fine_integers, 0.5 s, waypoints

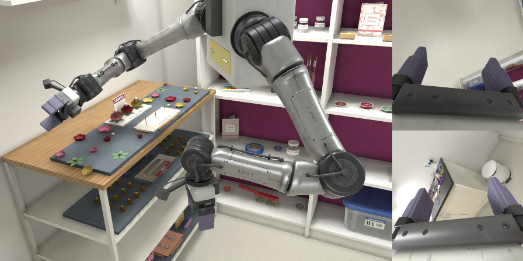R 640 -15 281, 74 63 -25, 26 -61 -75, 94. L 267 363 112, 0 0 -100, 0 -100 0, 94. Base. Camera 462 1119 742, -22 -87 -45, -96 27 -4
63956,-1474,28146,-19558,1834,-10662,9400,26663,36311,11197,31414,0,3,9400,0,0,0

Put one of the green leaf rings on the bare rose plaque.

57657,-10215,16189,-23010,10613,-5842,9400,26649,36304,11203,31416,0,0,9400,-2,2,-1
